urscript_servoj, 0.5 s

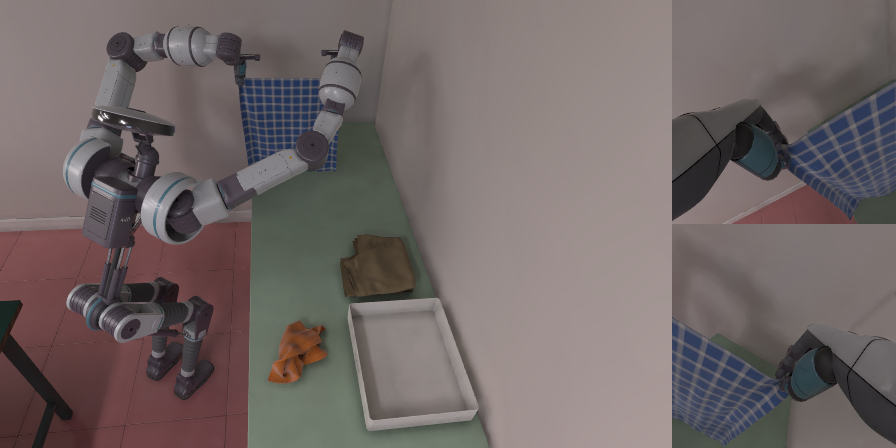R joints 140 37 -67 53 97 -80 -18, 941 -299 537, 14 11 -98, 78 59 18, 0, tips 19 53 151, 31 65 153, 6 67 154. L joints 159 23 -89 99 79 -115 102, 700 19 516, 13 10 -99, -79 -59 -16, 0, tips 21 -51 151, 29 -67 154, 6 -66 152. Torso joints 348. Base. Camera -644 -1141 1371, 65 32 -69, 49 -87 6
servoj([2.4410, 0.6465, -1.1735, 0.9212, 1.6848, -1.3916, -0.3123]) # right
rq_move(255) # right
set_thumb([0.019, 0.053, 0.151]) # right
set_index([0.031, 0.065, 0.153]) # right
set_middle([0.006, 0.067, 0.154]) # right
servoj([2.7703, 0.4008, -1.5545, 1.7255, 1.3841, -2.0060, 1.7724]) # left
rq_move(255) # left
set_thumb([0.021, -0.051, 0.151]) # left
set_index([0.029, -0.067, 0.154]) # left
set_middle([0.006, -0.066, 0.152]) # left
set_torso([0.348])
set_base([0.000, 0.000, 0.0000])

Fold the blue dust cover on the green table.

servoj([2.4409, 0.6450, -1.1739, 0.9157, 1.6829, -1.3898, -0.3243]) # right
set_thumb([0.024, 0.072, 0.144]) # right
set_index([0.029, 0.054, 0.148]) # right
set_middle([0.006, 0.060, 0.150]) # right
servoj([2.7703, 0.3993, -1.5568, 1.7245, 1.3851, -2.0013, 1.7761]) # left
set_thumb([0.024, -0.068, 0.144]) # left
set_index([0.029, -0.054, 0.148]) # left
set_middle([0.006, -0.062, 0.150]) # left
